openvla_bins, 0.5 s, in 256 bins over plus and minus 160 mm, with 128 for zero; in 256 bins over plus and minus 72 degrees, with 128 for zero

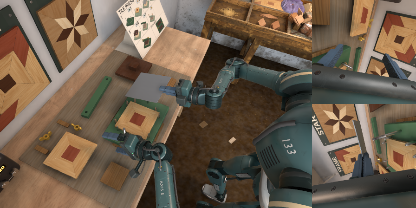R 28 -60 830, -89 -20 41, 20 65 74, 2. L -164 149 766, -88 -8 48, -31 -66 -69, 98. Base. Camera 848, 6 -57 -82

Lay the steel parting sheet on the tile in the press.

96 185 104 126 130 126 0 64 168 124 127 130 126 254 128 128 128
